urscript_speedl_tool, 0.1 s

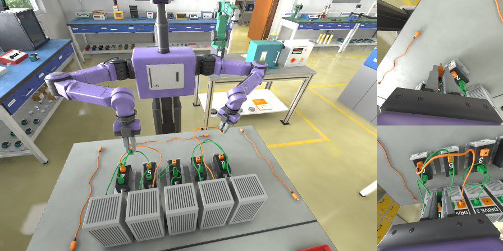R -226 545 463, 2 95 -31, 99 3 17, 15. L 198 606 657, -13 99 1, 72 10 -69, 15. Base. Camera 787, 2 66 75, 100 -2 0

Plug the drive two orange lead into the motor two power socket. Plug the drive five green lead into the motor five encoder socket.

speedl(in_tool([0.063, 0.016, 0.237, 0.03, -0.68, 0.07]), a=5) # right
rq_move(255) # right
speedl(in_tool([-0.046, 0.038, 0.122, 0.01, -0.67, 0.18]), a=5) # left
rq_move(255) # left
set_base([0.000, 0.000, 0.00])
